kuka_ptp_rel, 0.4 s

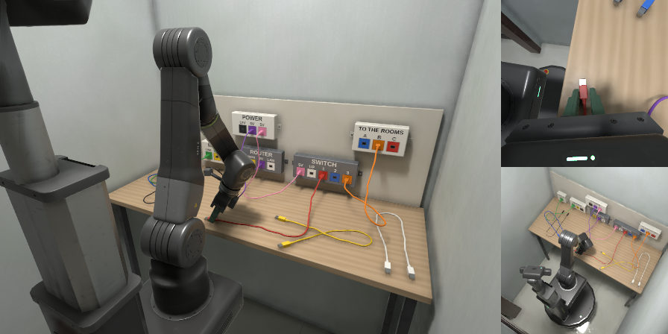R joints -5 23 117 36 51 -125, 323 75 16, -12 45 -89, 97 25 0, 19. Torso joints 371. Base. Camera -345 -433 555, 81 43 -39, 46 -89 -2

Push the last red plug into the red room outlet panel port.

PTP_REL {A1 0.27, A2 -1.44, A3 -0.32, A4 -0.91, A5 1.53, A6 1.13}
GRIP(0.0)
